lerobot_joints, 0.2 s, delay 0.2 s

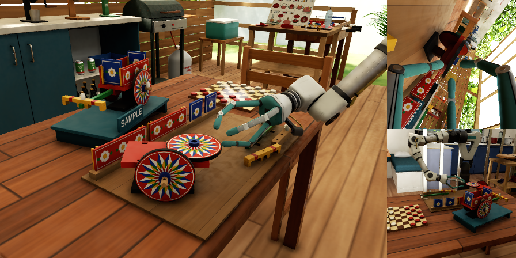R joints 63 80 -116 104 14 50 29, 432 -204 107, 26 95 -17, 5 17 98, 36, tips 0 -24 199, 21 13 200, -21 12 200. Torso joints 333. Base. Camera 80 358 410, 57 -72 -41, -78 -63 2
{"j1.pos": 63.0, "j2.pos": 80.1, "j3.pos": -115.7, "j4.pos": 104.4, "j5.pos": 13.9, "j6.pos": 50.0, "j7.pos": 29.4, "grip.pos": 21, "thumb_x.pos": 0.0, "thumb_y.pos": -23.9, "thumb_z.pos": 199.2, "index_x.pos": 21.4, "index_y.pos": 12.7, "index_z.pos": 199.6, "middle_x.pos": -21.4, "middle_y.pos": 12.5, "middle_z.pos": 200.0, "t1.pos": 333.4, "forward.pos": 0.0, "left.pos": 0.0, "turn_left.pos": 0.0}

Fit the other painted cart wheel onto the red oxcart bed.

{"j1.pos": 62.8, "j2.pos": 79.3, "j3.pos": -115.4, "j4.pos": 105.2, "j5.pos": 14.5, "j6.pos": 48.4, "j7.pos": 29.0, "grip.pos": 21, "thumb_x.pos": 0.0, "thumb_y.pos": -23.6, "thumb_z.pos": 199.2, "index_x.pos": 21.2, "index_y.pos": 12.6, "index_z.pos": 198.9, "middle_x.pos": -21.4, "middle_y.pos": 12.6, "middle_z.pos": 200.0, "t1.pos": 333.4, "forward.pos": 0.2, "left.pos": 0.2, "turn_left.pos": 0.0}
